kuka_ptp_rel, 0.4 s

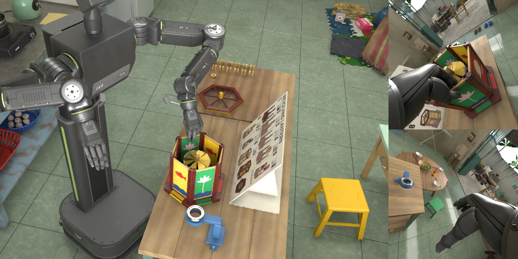R joints 167 76 -147 129 -100 81 -114, 432 -340 1199, 0 0 -100, 94 -34 0, 81, tips 13 -10 103, 18 89 104, 3 90 105, -11 90 102, -24 88 86. L joints 90 42 -102 121 50 -57 60, 478 56 1014, 2 0 -100, -85 53 -2, 3, tips 13 -32 104, 21 -46 105, 6 -47 105, -8 -34 48, -18 -35 43. Torso joints 792. Base. Camera 1157 -877 2102, -43 61 -67, 79 62 6

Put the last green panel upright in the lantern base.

R: PTP_REL {A1 0.26, A2 -0.28, A3 0.28, A4 -0.19, A5 0.54, A6 0.22, A7 -0.13}
L: PTP_REL {A1 5.43, A2 4.89, A3 1.14, A4 3.27, A5 8.03, A6 0.23, A7 -6.04}
L: GRIP(12.7)
L: SET_thumb({thumb_x -0.1, thumb_y 6.0, thumb_z 0.2})
L: SET_index({index_x 0.3, index_y -6.8, index_z 0.1})
L: SET_middle({middle_x 0.2, middle_y -5.7, middle_z 0.0})
L: SET_ring({ring_x 0.1, ring_y 0.6, ring_z 0.9})
L: SET_little({little_x -0.3, little_y 1.0, little_z 1.1})
SET_torso({t1 -3.1})
